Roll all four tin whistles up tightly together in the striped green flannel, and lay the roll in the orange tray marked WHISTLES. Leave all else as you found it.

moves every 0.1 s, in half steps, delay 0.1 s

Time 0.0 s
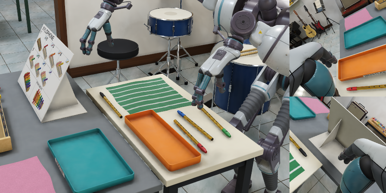C528 R452667684500600500430500428119t521486652i530630654m506630655e525595802 L557658552500600500570500571119t522514652i530370654m506370654e676644528

hold
B498502498
B494507491
B489514482
B484521473
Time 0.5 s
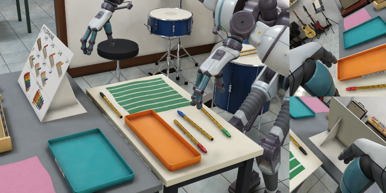C528 R454668687501600501429501430119t521486652i530630654m506630655e527595803 L556658553500600500571500570119t522514652i530370654m506370654e676644528

B479527466
B475532459
B472535454
B470537452
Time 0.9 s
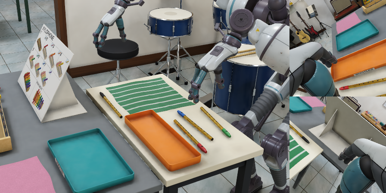C528 R468667706500600500422501437119t521486652i530630654m506630655e550595813 L556658562500600500578500563119t522514652i530370654m506370654e673644526

B470538452
B471537453
B474535455
B477531460
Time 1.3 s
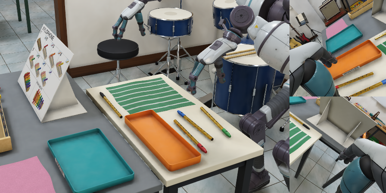C528 R492667732500600500414500449119t521486652i530630654m506630655e593595827 L558657577500600500586500550119t522514652i530370654m506370654e666644523

B480525467
B484519475
B490512484
hold
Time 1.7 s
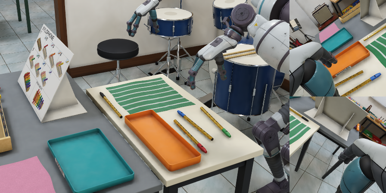C528 R505667743500600500410500456119t521486652i530630654m506630655e611595830 L559657584500600500590500544119t522514652i530370654m506370654e664644522

hold
hold
hold
hold
